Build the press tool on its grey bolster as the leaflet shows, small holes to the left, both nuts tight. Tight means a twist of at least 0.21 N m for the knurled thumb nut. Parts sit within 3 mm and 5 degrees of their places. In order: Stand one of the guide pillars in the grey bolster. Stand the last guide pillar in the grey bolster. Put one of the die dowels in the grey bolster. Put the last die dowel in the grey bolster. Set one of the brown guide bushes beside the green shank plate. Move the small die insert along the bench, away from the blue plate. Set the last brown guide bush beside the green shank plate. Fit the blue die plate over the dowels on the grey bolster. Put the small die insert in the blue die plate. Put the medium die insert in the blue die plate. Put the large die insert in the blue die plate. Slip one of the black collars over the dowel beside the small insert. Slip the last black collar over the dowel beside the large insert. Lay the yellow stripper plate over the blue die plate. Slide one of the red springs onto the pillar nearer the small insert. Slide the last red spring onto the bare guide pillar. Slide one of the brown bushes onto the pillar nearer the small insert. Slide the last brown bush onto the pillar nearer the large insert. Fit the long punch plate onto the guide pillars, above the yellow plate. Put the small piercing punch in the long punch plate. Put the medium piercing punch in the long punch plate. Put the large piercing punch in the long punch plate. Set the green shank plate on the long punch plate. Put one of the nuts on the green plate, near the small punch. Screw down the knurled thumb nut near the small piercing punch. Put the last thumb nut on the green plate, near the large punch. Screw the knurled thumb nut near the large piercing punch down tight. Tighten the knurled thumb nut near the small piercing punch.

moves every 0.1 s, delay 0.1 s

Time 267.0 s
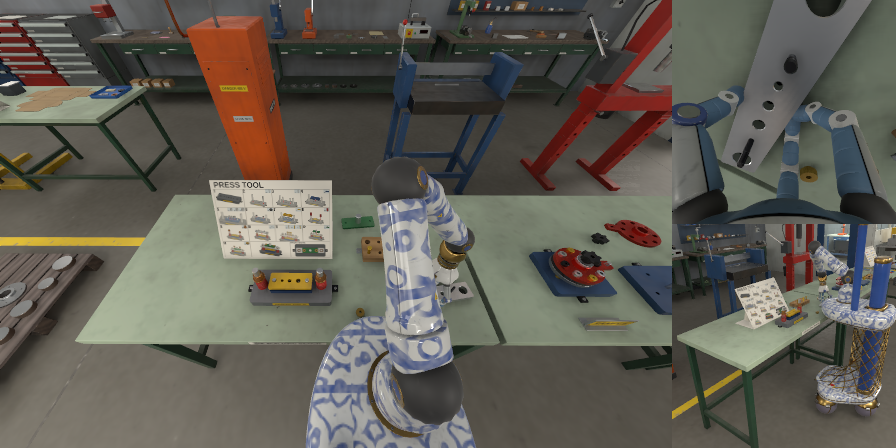C550 R582682330502599487490513599039t500445646i512511642m502511643e525561326 E500550

R499503494500500500500
R499501496500500500500
R499500496500500500500
R499499496501500500500
R499498497501500500500i480484486
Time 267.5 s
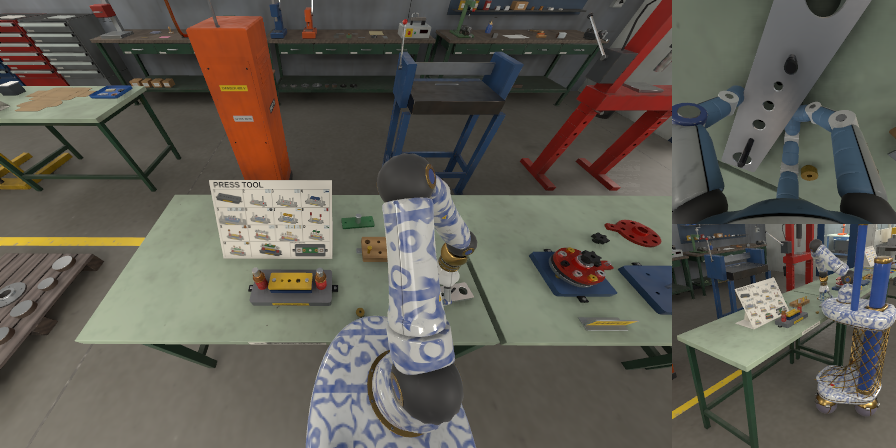C550 R581682329502600491489509599039t500446646i512511642m502511643e527558324 E500550

R499497498501500501500
R500495498m521476477
R500492498500500500500
R500488499
R500487499
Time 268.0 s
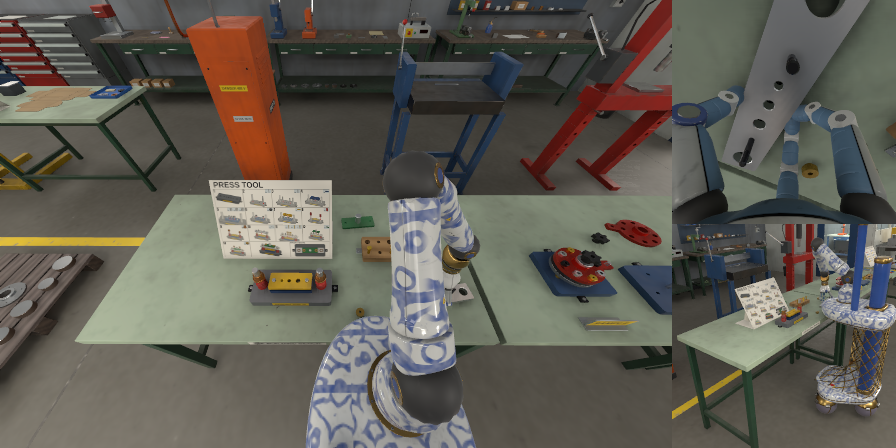C550 R581681328501600495489505599039t500445646i512511643m502511644e529556322 E500550

hold
R499490500
hold
hold
hold
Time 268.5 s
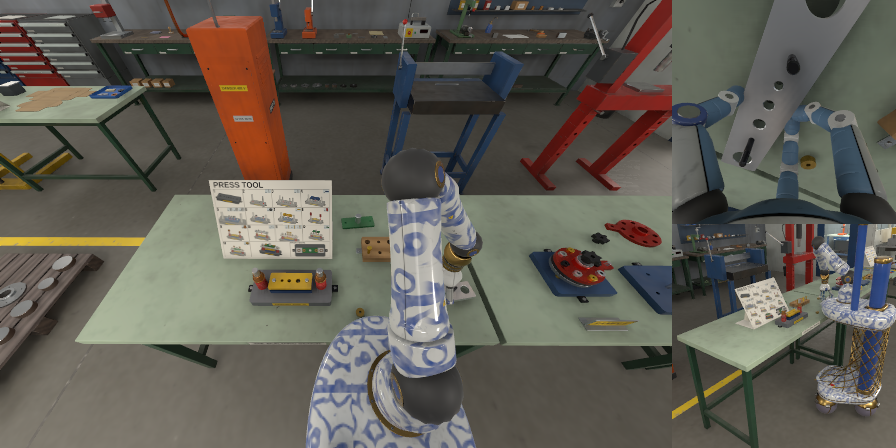C550 R581677329501600495489505599039t500445646i512511643m502511644e527554319 E500550

R501491499
R500485499
R499478499
R498474500e488493490
R495468500
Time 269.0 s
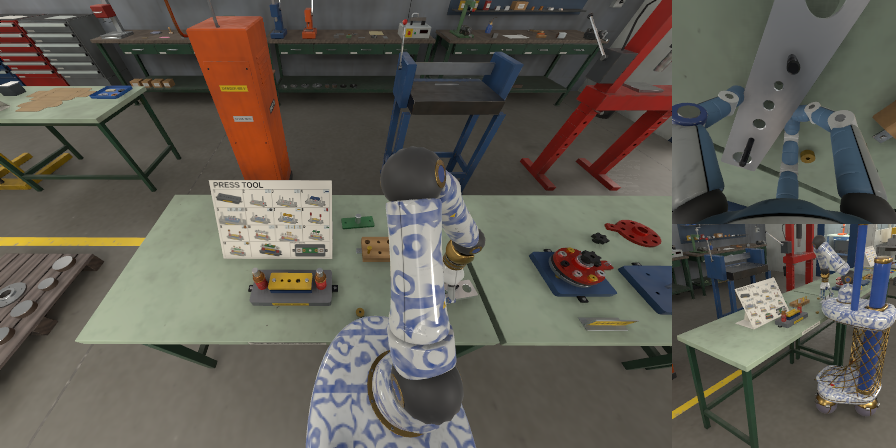C550 R581673328501600495489505599038t500445646i512511643m502511644e526551317 E500550

R490463500
R481460501499501500500
R473461502e472487471
R461466503499502501500e467491469
R452472503e466493466
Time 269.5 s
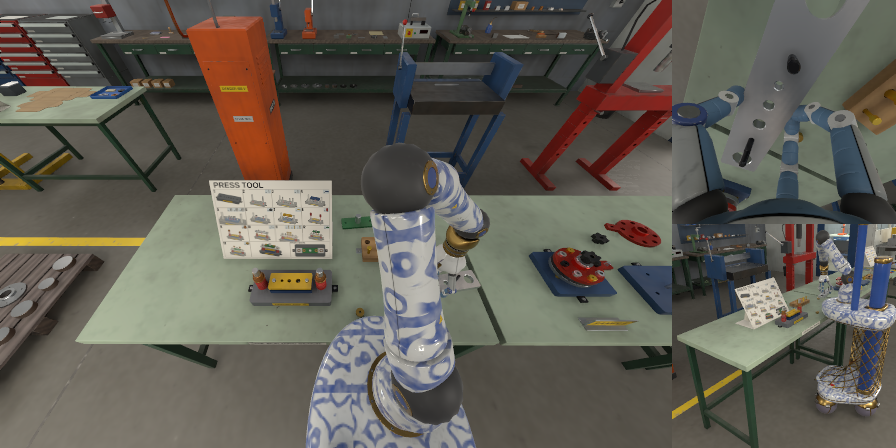C550 R574656329501600496490504599038t500445646i512511643m501511644e515543304 E500550

R446478503498502500500e467496465
R444483503498502500500
R443485504499502500500
R444486504499502501500
R444485504499502501500
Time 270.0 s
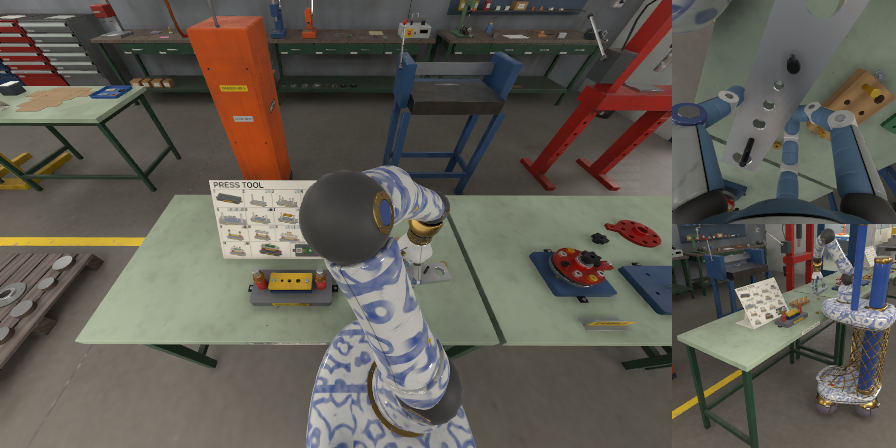C550 R546646331501600496494504600038t500445646i512511643m501511644e498540284 E500550

R444485504499502501500e472511474
R444485504499502501500e473512476
R443485504499502501500e479511477
R443485504499502501500
R444484504499502501500
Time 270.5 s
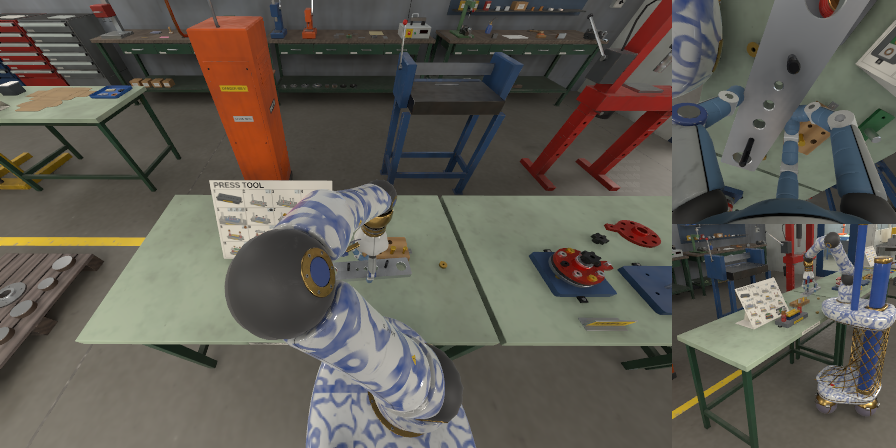C550 R517641333501600496498504600038t500445646i512511643m501511644e484545269 E500550

R443484505499502501500
R444484504499502501500
R444485504499502501500e485513492
R444485504499502501500
R447486504
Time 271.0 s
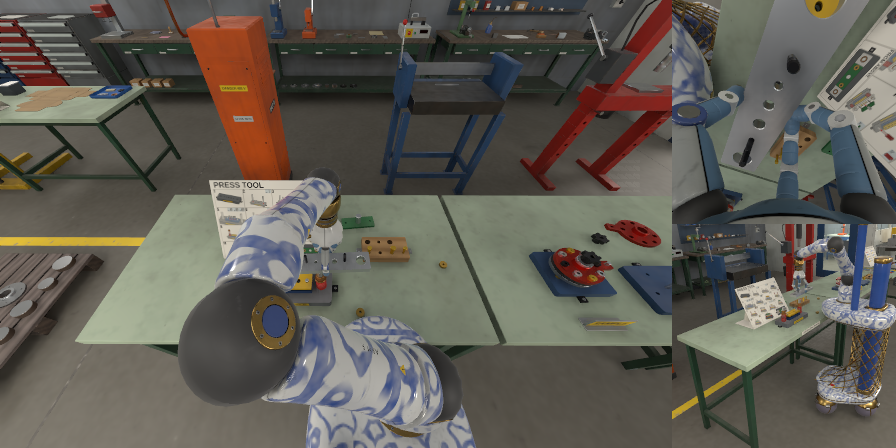C550 R487634335500600496502504600038t500445646i512511643m502511644e475551260 E500550

R453488504499501501500
R461497504499502502500
R467507503e488515505
R478514502e488515505
R488516501500500501500e492511505
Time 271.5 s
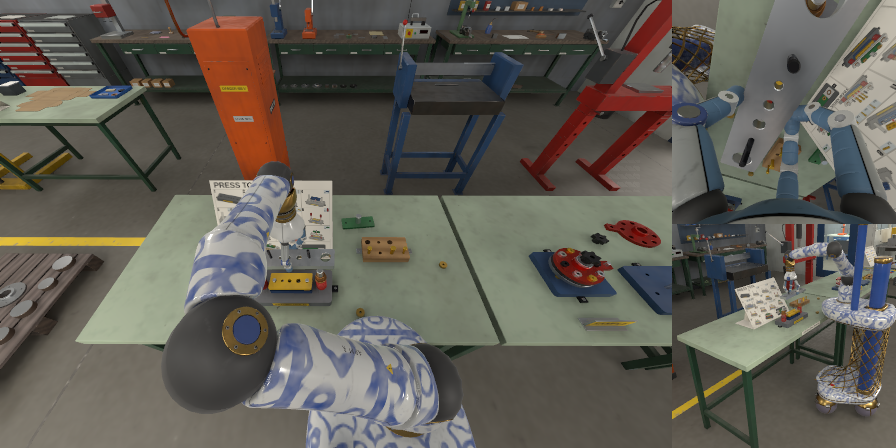C550 R464634337500600496505504600038t500445646i512511643m501511644e469557259 E500550

R496514501e496506505
R499510500e498503505
R500504500e499501504
Re501499504
hold
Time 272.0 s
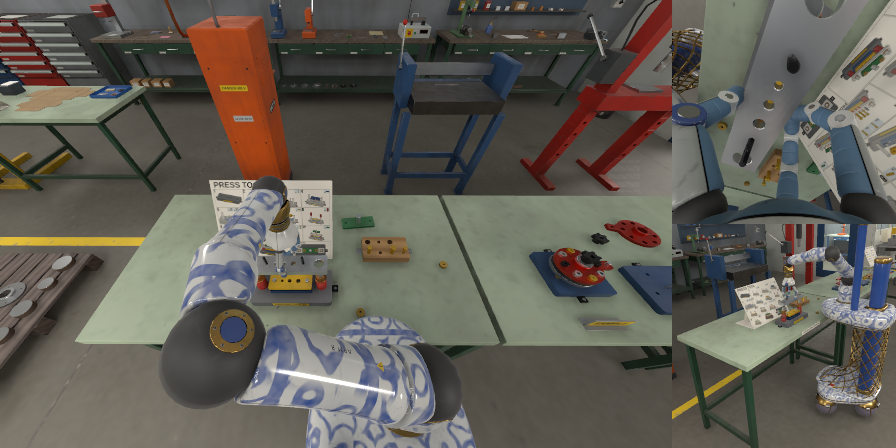C550 R460642337500600496505504600038t500445646i512511643m502511644e466562260 E500550

R501494499
R501495499
R501498498498500501500
R501501498
R501505498
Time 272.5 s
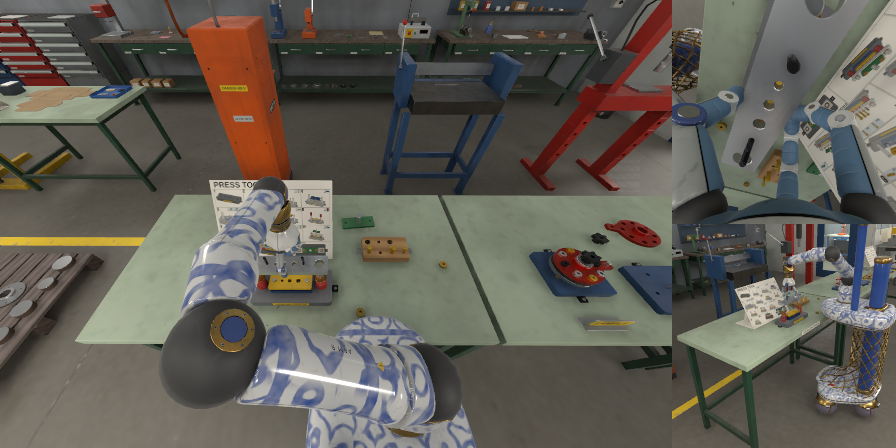C550 R460643337499600496505504600038t500445646i512511643m502511644e466561260 E500550

R500507498
R501509498
R501508499
R501507499
R500504500
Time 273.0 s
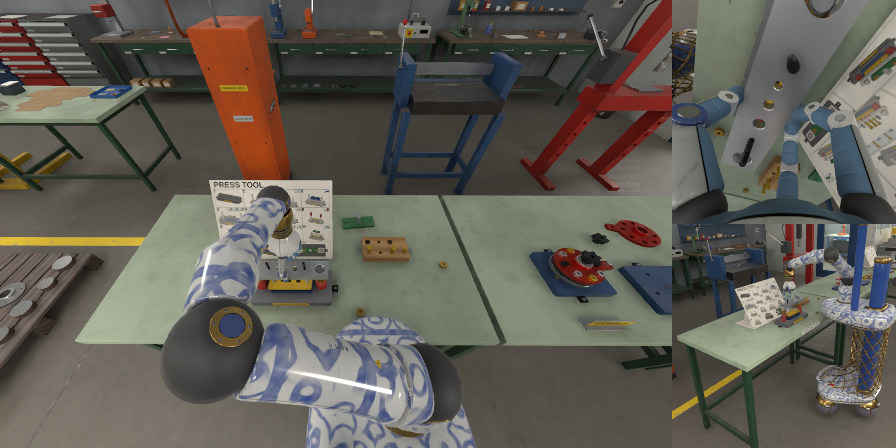C550 R460649336499600496505504600038t500445646i512511643m501511644e465563261 E500550

hold
hold
R501495499
hold
hold
hold
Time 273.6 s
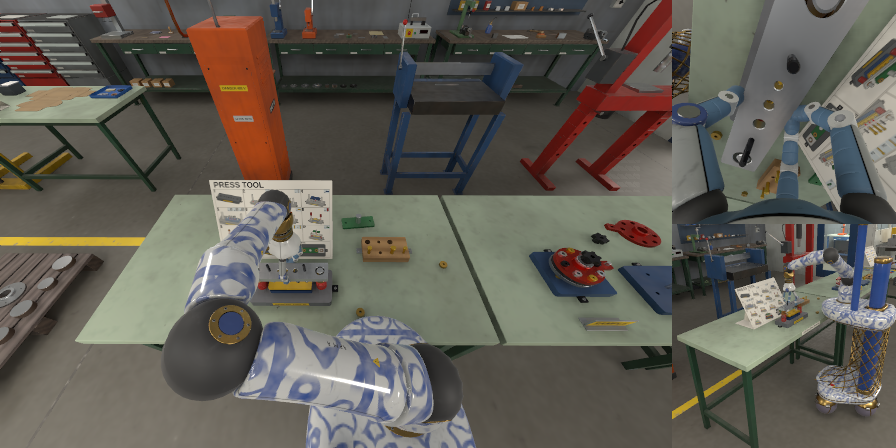C550 R460652337499600496505504600038t500445646i512511643m501511644e465564262 E500550

R501494499
hold
R501494499
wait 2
R501496500
R501497500498500501500
R501497500
R501498501
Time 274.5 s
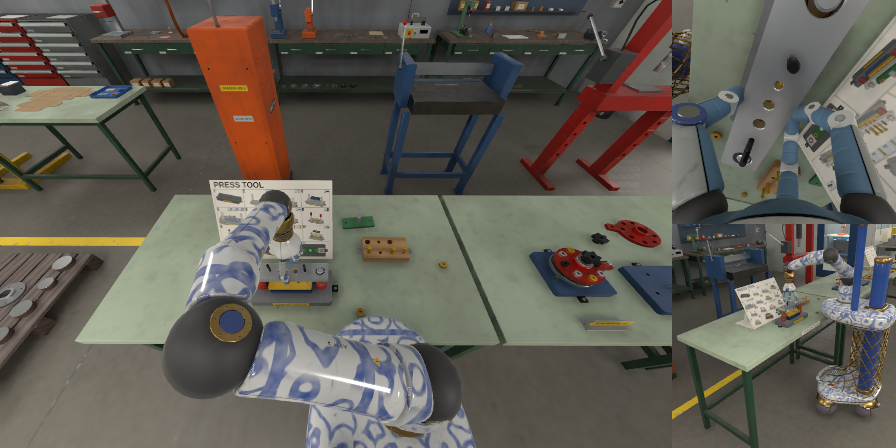C550 R460652336498600495505505600038t500445646i512511643m502511644e465564262 E500550

R501499500
R500500500
R500501499
R501501500
R501499499
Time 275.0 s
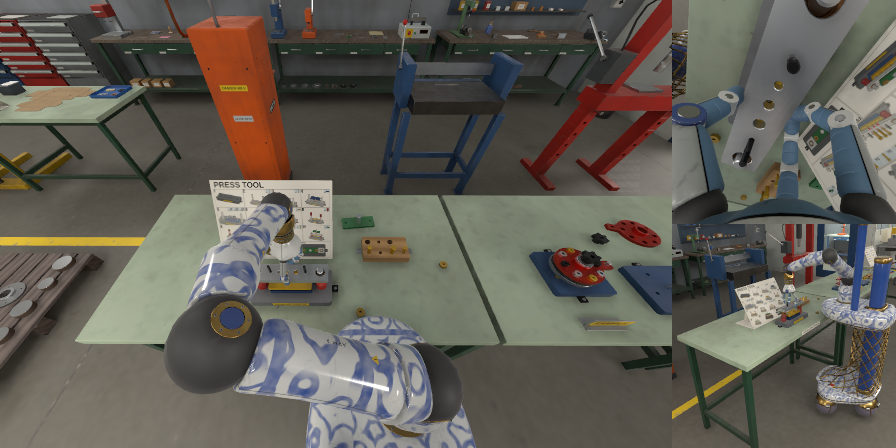C550 R460654337498600495505505600038t500445646i512511643m501511644e464565263 E500550

hold
hold
R501495500
hold
hold
R500498499e498503502
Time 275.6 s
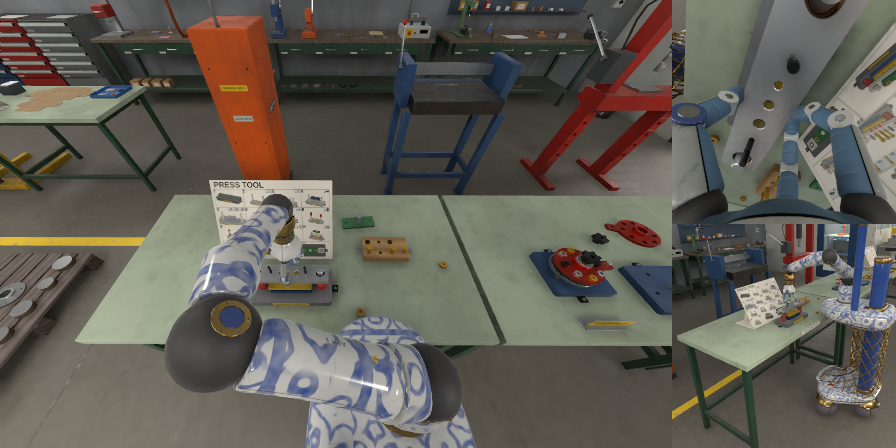C550 R461655337498600495505505600038t500445646i512511643m501511644e464565263 E500550

R500501499
R500503499
R501502500
R501501500
R501500500
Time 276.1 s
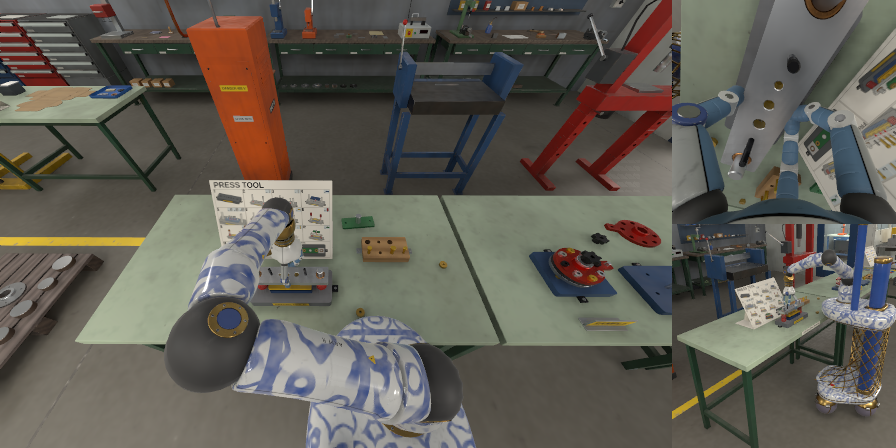C550 R460658337498600495505505600038t500445646i512511643m501511644e462567263 E500550

R501498499498500501500
hold
hold
R500502499500500500500t500502501i505499502m503487494
Rt500484499i513504504m488495501
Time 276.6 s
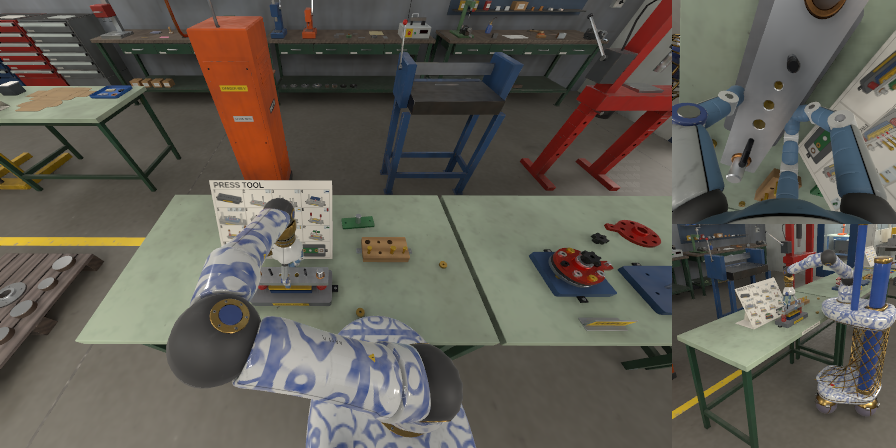C550 R460659337497600494506506600038t500445646i512511643m502511644e463567264 E500550

Rt500480497i513504504
R500497499t500477494i512505502m487493500
R501500498t500490499i508504501m487493500
Rt500503502m487493499
Rt500509504i503502500m487493499
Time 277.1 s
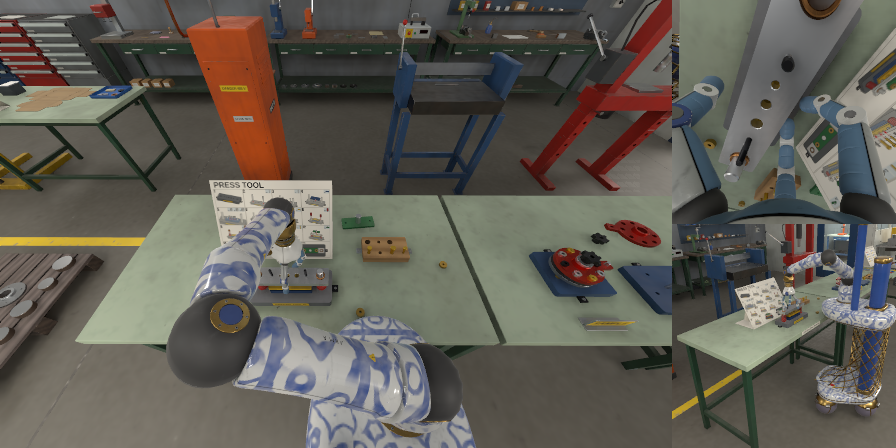C550 R460659337497600495505506600065t500422642i526515647m491509644e463567264 E500550

R501501498t500508502m487493498
Rm486494499
Rm485496501
Rt500501500m482500503
Rm482504503
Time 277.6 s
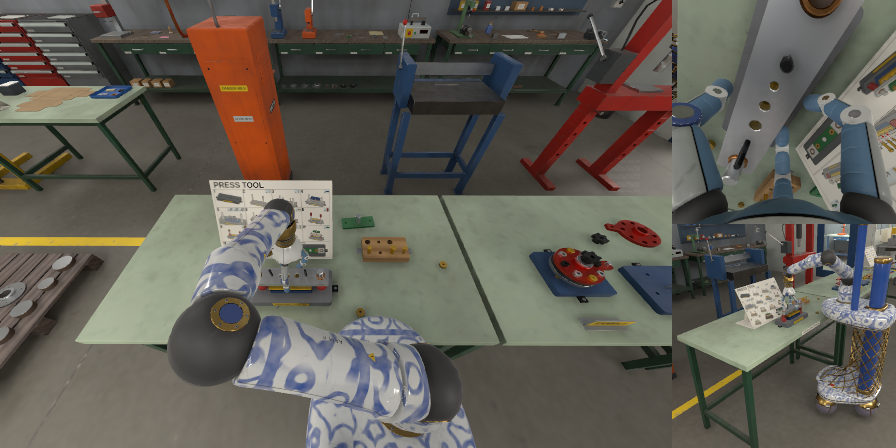C550 R460660337497600494505506600069t500431646i529517647m477510644e463567265 E500550

R501498498t500512501i497498500m502504502
R501491499t500518501i493495500m513500501
R502481500t500520500i489494500m514499500
R507469502t500515500i491495500m511496500e508488496
R516462505t500507500i492496497m508495497e511484498
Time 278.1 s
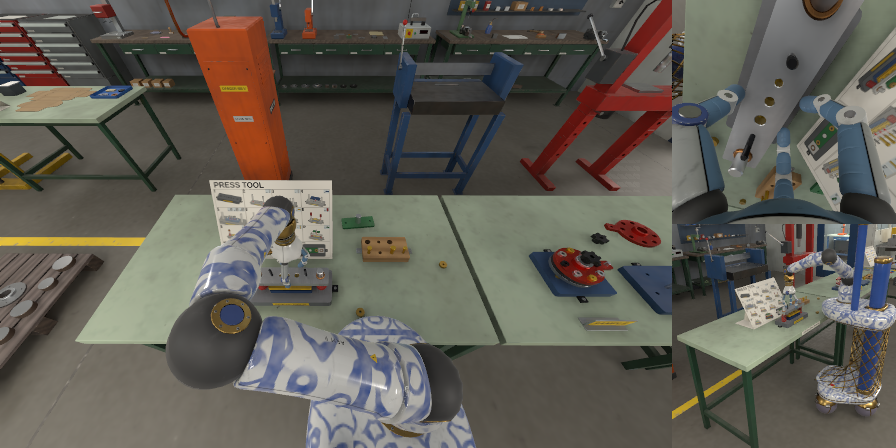C550 R461656337497600494505506600056t500447647i524514647m476514647e464565264 E500550

R531471508500499499500t500507499i490494496m511494496e512484504
R545485512t500502500i499499500m502499500e511486512
R551496514501499499500t500507500e510490518
R552501515t500511500e510492521
R552503514501499499500t500512500m498501501e510494524
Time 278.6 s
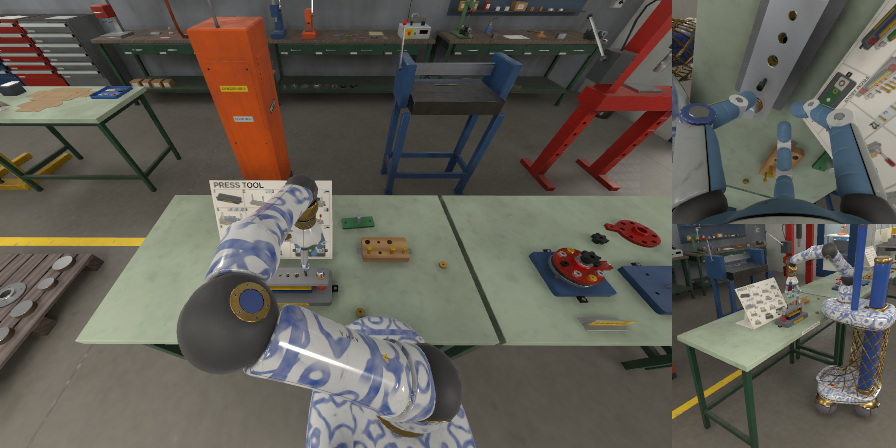C550 R478644342498600495504505600037t500458647i516509646m484509646e470558267 E500550

R553504514t500512500e511495526
R553504514501499499500t500512500e512496528
R553504514t500506500i497498499m503498499e513497529
R552504515501499499500t500511495i485491492m516491491e515497530
R553504515501499499500t500502500i501501500m499500500e517499531
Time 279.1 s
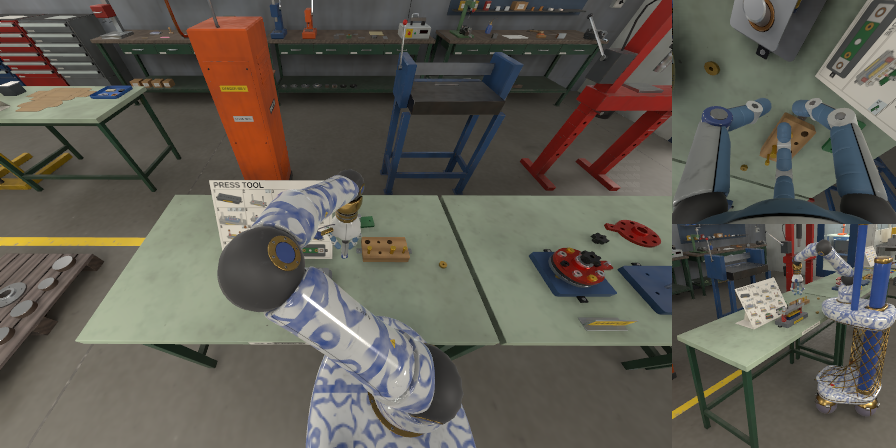C550 R506646349498600496502504600027t500476647i517510646m483510647e476555282 E500550

R552503514502499499500t500503499i499500499m501499499e518500531
R552503514t500507498i494497497m505497497e520501531
R552504514501499499500t500500501i505503502m495503502e522502533
R553504515501499499500t500502500i498499500m502499500e524504533
R552503514t500496503i509505504m491505504e526505531
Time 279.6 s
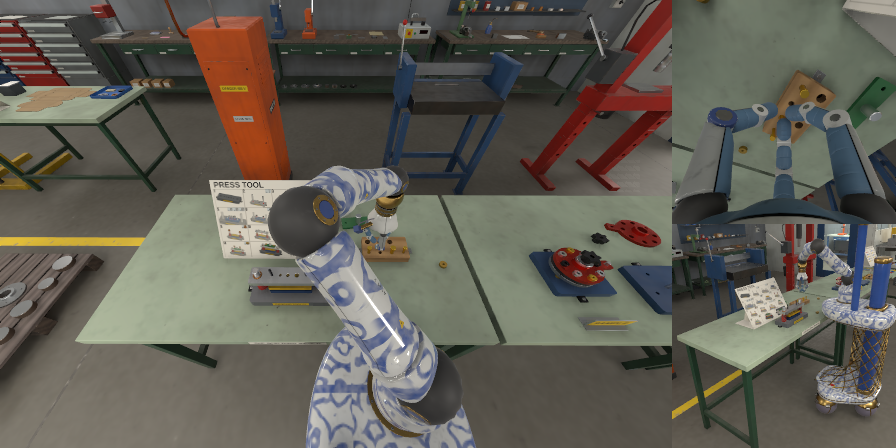C550 R534648357499600498501502600009t500484644i509505642m491505642e487554300 E500550

R551505514502499499500e527507530
R547513513
R540521511
R525524507501500499500
R511521503
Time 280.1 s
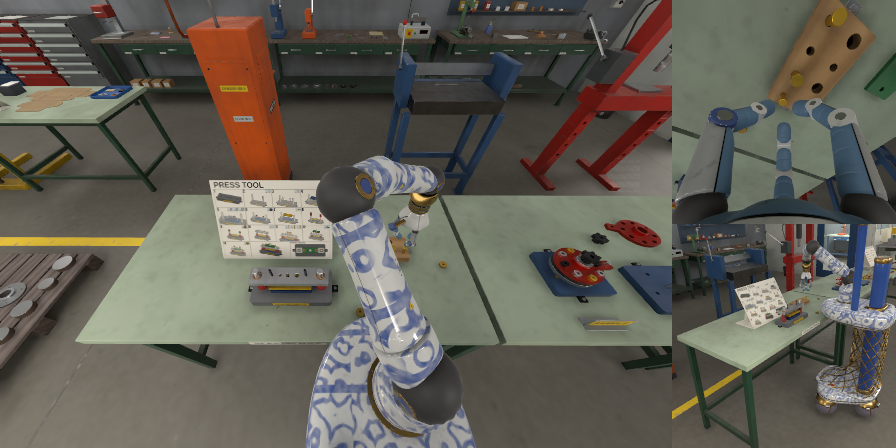C550 R557653363499600499499501600024t500480647i517510646m483510646e502559316 E500550

R502512500
hold
hold
R499500500
hold
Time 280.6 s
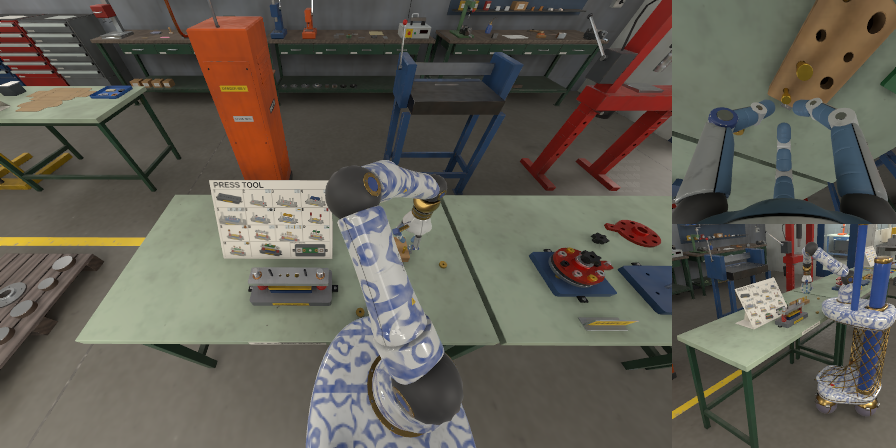C550 R562660365500600500499500600025t500480647i518510646m482510646e504562320 E500550

hold
hold
R499500501
hold
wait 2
R499506500
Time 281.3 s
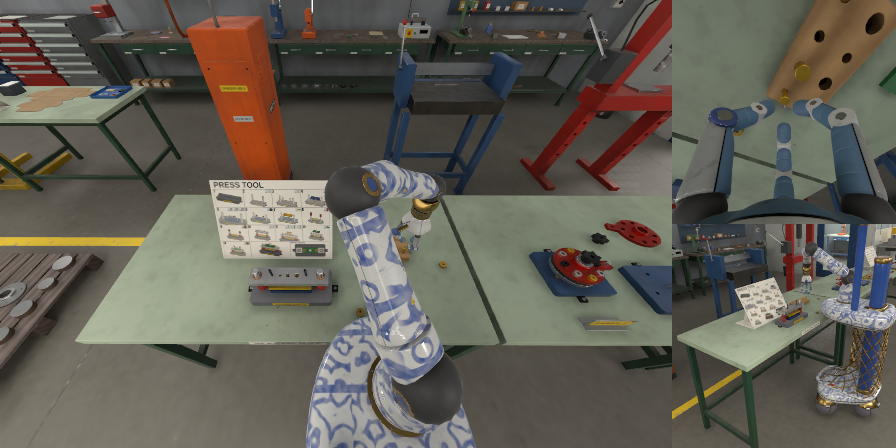C550 R561660365500600500499500600025t500480647i518510646m482510646e504562319 E500550

R498512500e497508505
R499516500
R499517500500499500500
R500514500
R500509500
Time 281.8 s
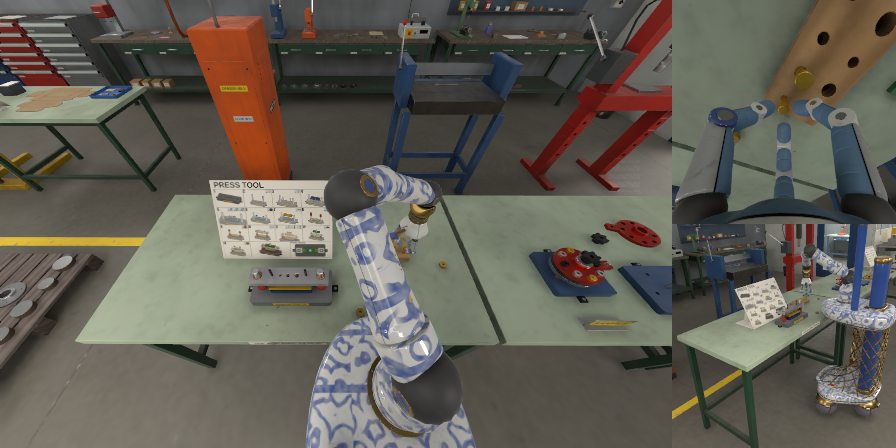C550 R561666365500600500499500600025t500480647i518510646m482510646e503565322 E500550

R500504500
R500501500
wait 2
Rt500505500i496498500m504498500
hold
Rt500505500i496498500
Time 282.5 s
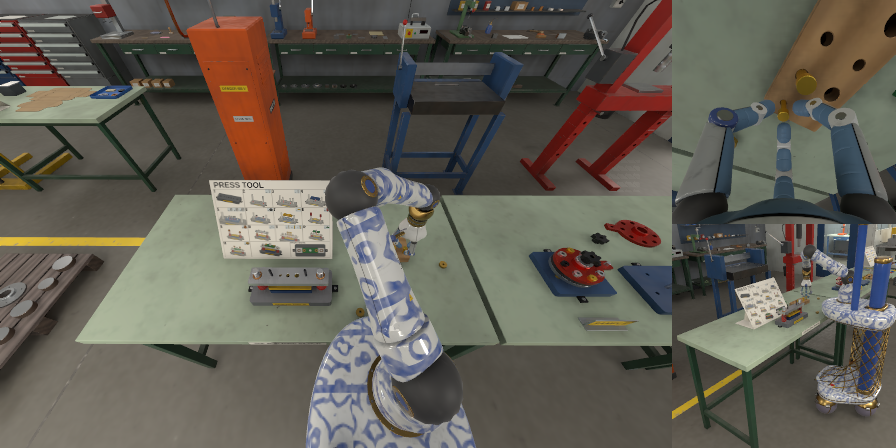C550 R561669365500600500499500600024t500480647i517510646m483510646e504566323 E500550

Rt500505500i496498500m504498500
Rt500505500i496498500m504498500
R500500500t500505500i496498500m504498500
Rt500501500i500499500m502499500
Rt500506497i493495496m507496496
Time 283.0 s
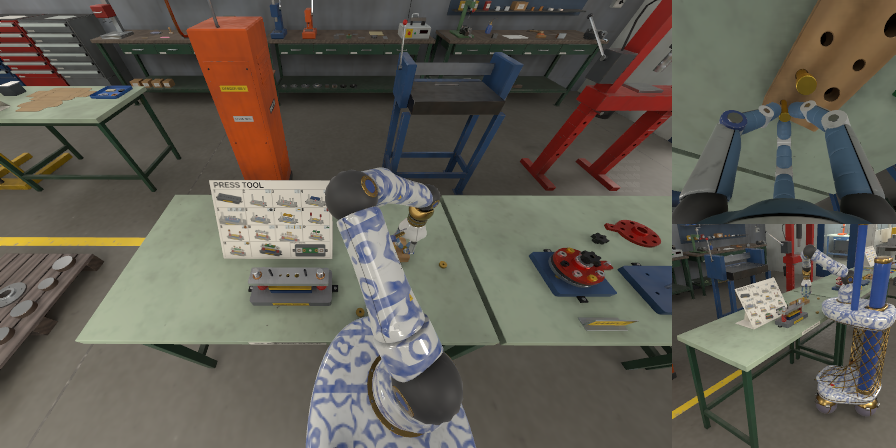C550 R561669365500600500499500600012t500487647i512507647m487508647e504566323 E500550

Rt500512493i485491491m514491491
Rt500517490i480488486m520488486
R500495500t500516491m519489487
R500485500i481489487
R499475500
R498467499e496486487
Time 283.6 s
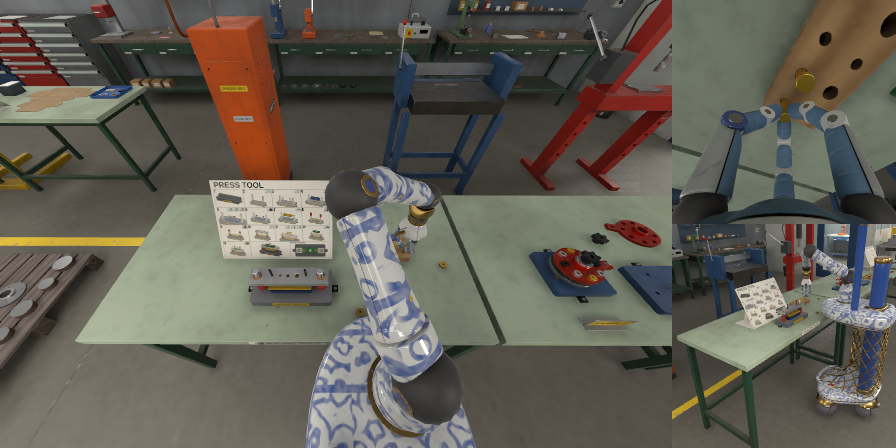C550 R561666365500600500499500600008t500489646i511506646m489507646e504565322 E500550

R492462497500497500500e491483481
R480459494500493500500e487479473
R466465489499488500500e483477466
R456478486499484500500e480480463
R450488485499482500500e479484462
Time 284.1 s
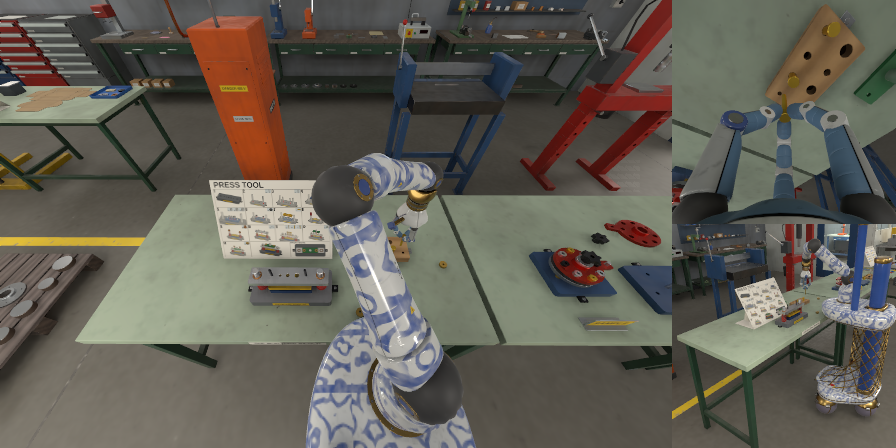C550 R553647363500600501489499599008t500489646i511507646m489507646e498554309 E500550

R447493484499481500500e480486462
R447494483499481500500e483488462
R447495483499481501500e486489463
R447495484499481501500e489491465
R447494484499481501500e492492466
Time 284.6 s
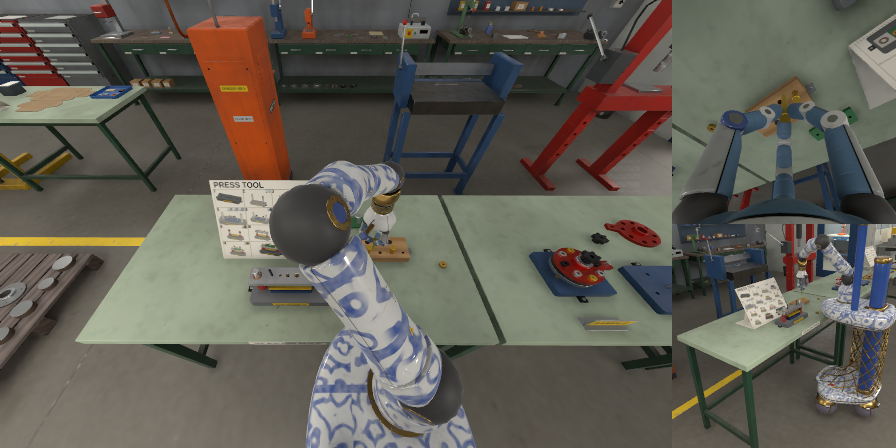C550 R525643354501600500456500590008t500489646i511507646m489507646e489547289 E500550

R447494484500481500500e493494468
R447494484500481500500e495495470
R448495484499482501500e496497474
R448495484499482501500e497498476
R448494484500481501500e497499478
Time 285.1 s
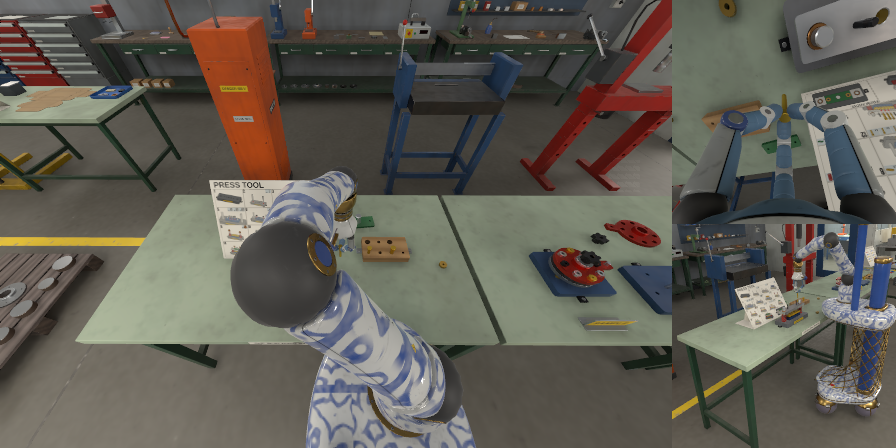C550 R497640346501600500428500570008t500489646i511507646m489506646e485544272 E500550

R448494484500481501500e496500481
R448494484499481501500e496501485
R448495484499481500500e495503487
R448495484500481500500e494504489
R449497484500482501500e492506491
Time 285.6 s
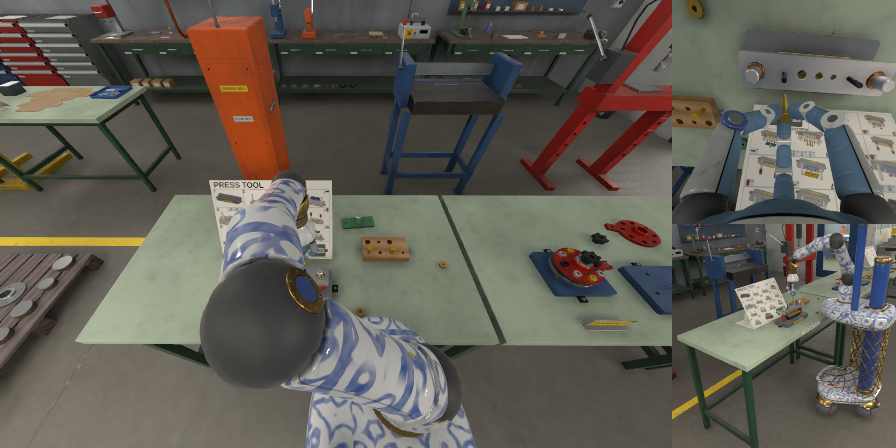C550 R469637337501600500409501541008t500489646i511507646m489506646e482545262 E500550

R459503488500486501500
R476512493500491501500
R491514497
R498508499500499501500
hold
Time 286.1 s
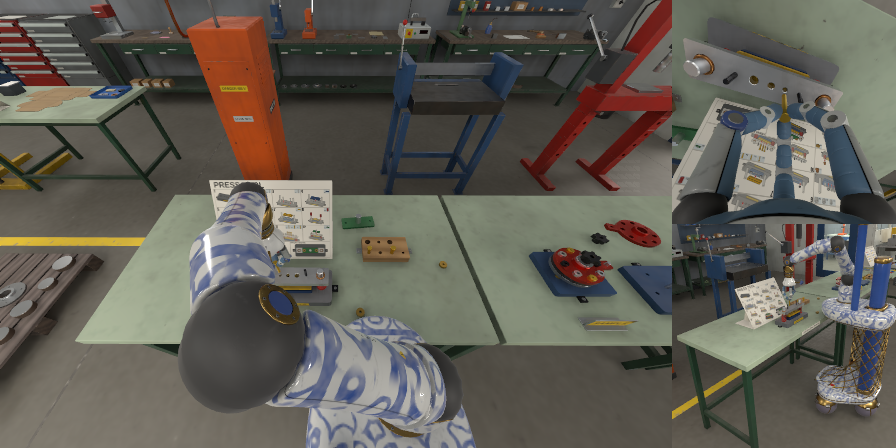C550 R452640332501600500402501520008t500489646i511507646m489506646e478548260 E500550

hold
hold
R500499501
hold
R501501499500500501500
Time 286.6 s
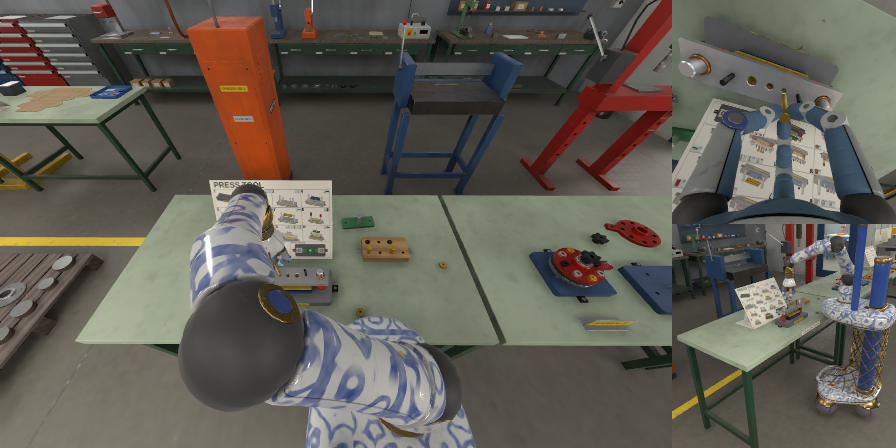C550 R452641332500600500402500520008t500489646i511507646m489506646e478548260 E500550

R502502498500500502500
R503504498
R502505499501500501500
R501507499
R500509500
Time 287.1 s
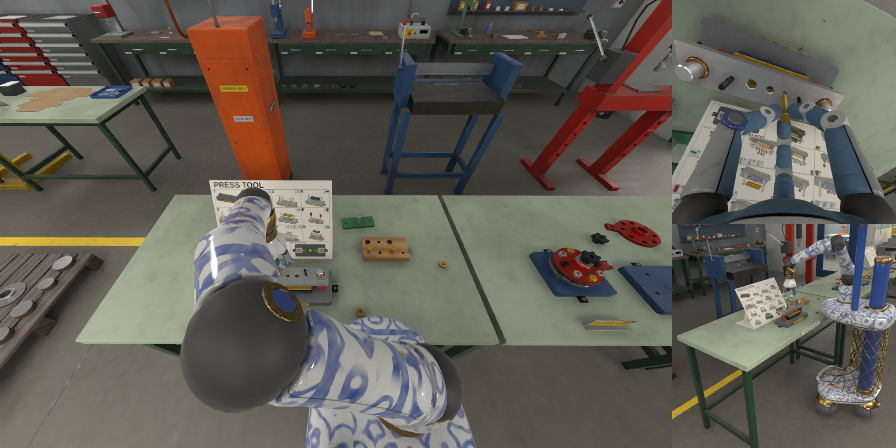C550 R453643331498600501402498520008t500489646i511507646m489506646e479548260 E500550

R500513500
R500517500
R500518500e492508503
R500516501e492508503
R500510502e494505503
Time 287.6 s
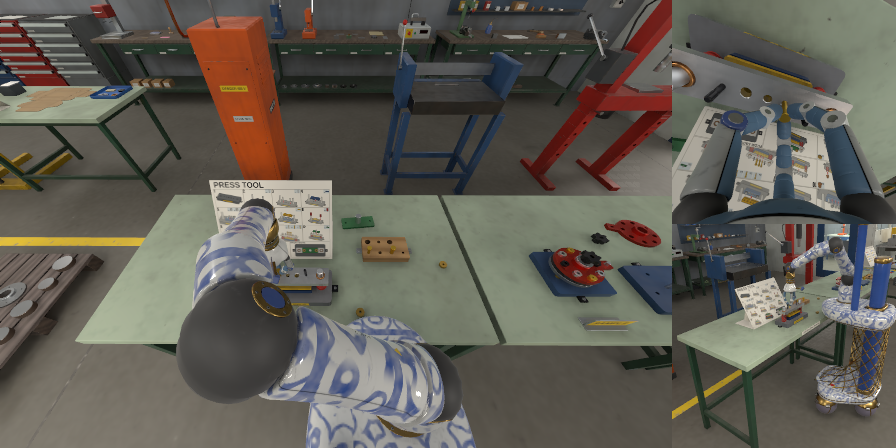C550 R452651331498600501402498520008t500489646i511507646m489506646e476550261 E500550

R499503502e497502502
R498500503t500515492m519491488
R498500504
hold
hold
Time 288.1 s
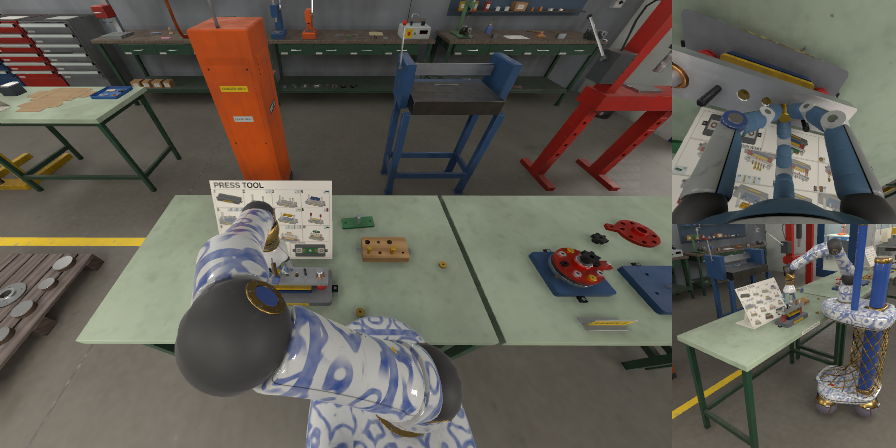C550 R452652332498600501402498520008t500489646i511506646m489506646e474552262 E500550

R500500500
R500500499
R500502499
R500504500
R500505500
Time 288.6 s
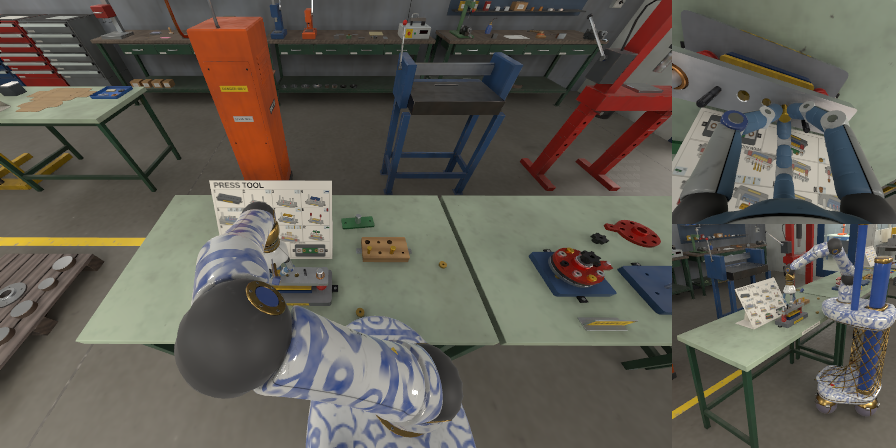C550 R452653331498600501402498520008t500489646i511507646m489506646e474552262 E500550

R500505500
R500503501
hold
hold
Rt500511494i486492491m515493492
Rt500504498i495497497m505498497
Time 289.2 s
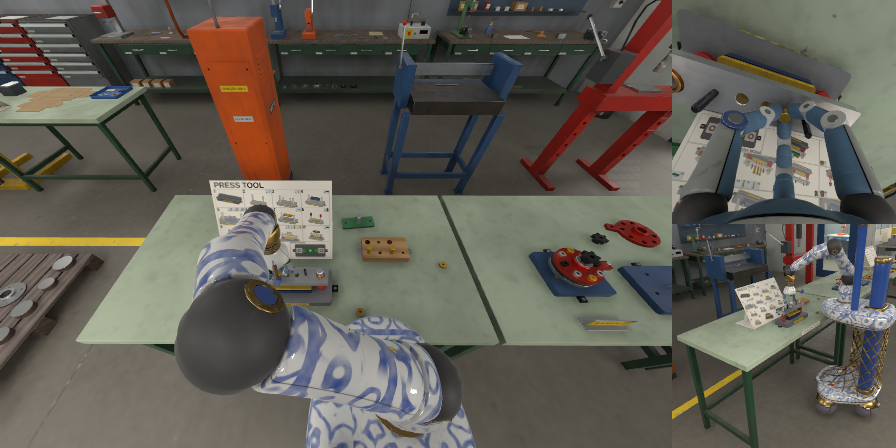C550 R452655331498600501402498520008t500489646i511506646m489506646e474553262 E500550

Rt500499500i501500500m499500500
R500499500t500499500i501500500m499501500
Rt500498500i501501500m498501500
Ri501501500m498501500
Rt500494500i504503500m495503500
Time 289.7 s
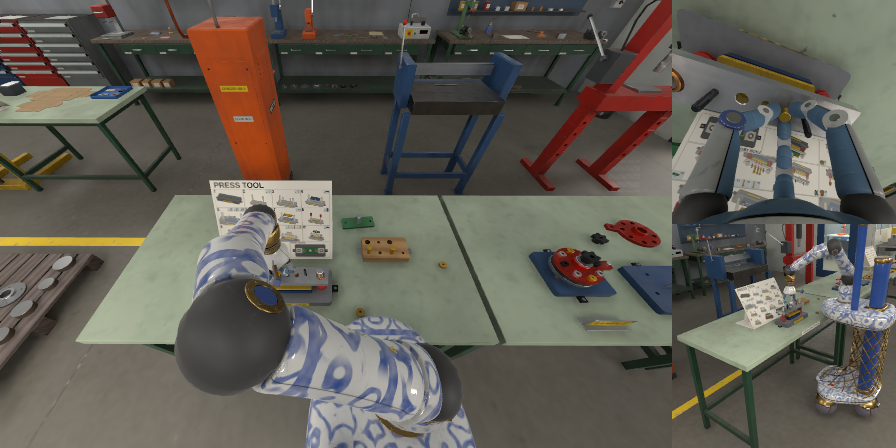C550 R452655331498600501402498520013t500487647i513507646m487508646e474552262 E500550

Rt500492500i506504500m494503500
Ri505503500
R500500500
Rm499501501
hold
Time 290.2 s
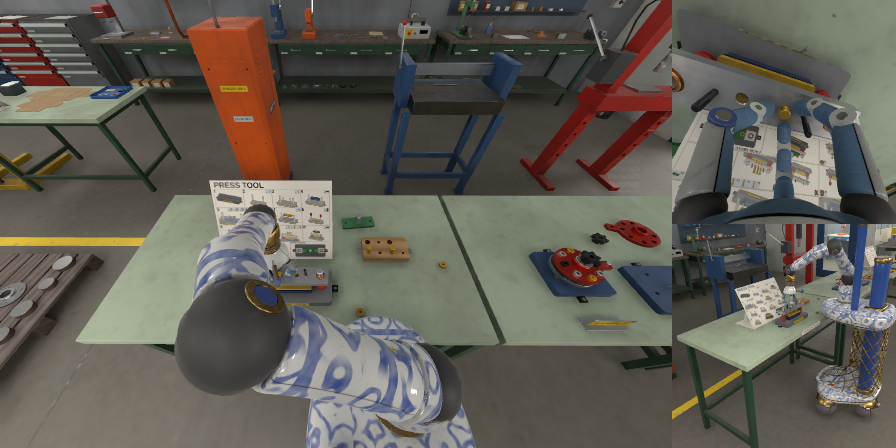C550 R452655331498600501402498520028t500478647i519511646m481511646e474552262 E500550

R500499500
hold
R500497500
R500490500
R502480501
R510470504e512489497
R519466508e516486499
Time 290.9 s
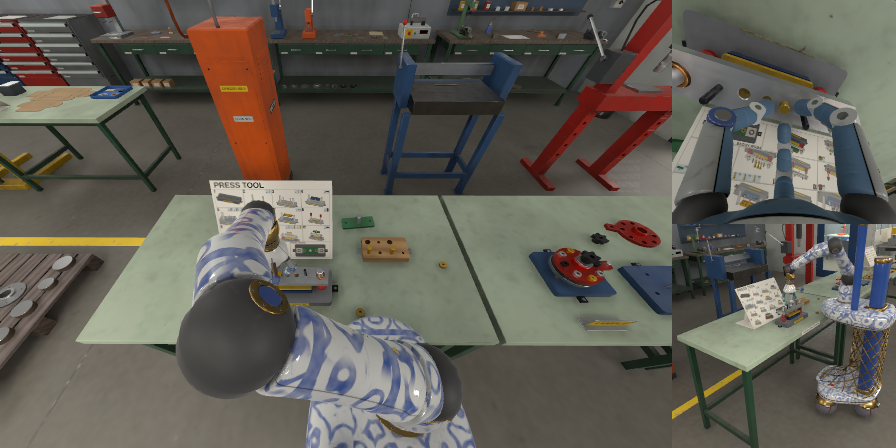C550 R452650332498600501402498520028t500478647i519511646m481511647e476550262 E500550

R533478514e516487507
R544494520499500499500e512491515
R549504522e509495520
R550507522e509496522
R550508522e508498524
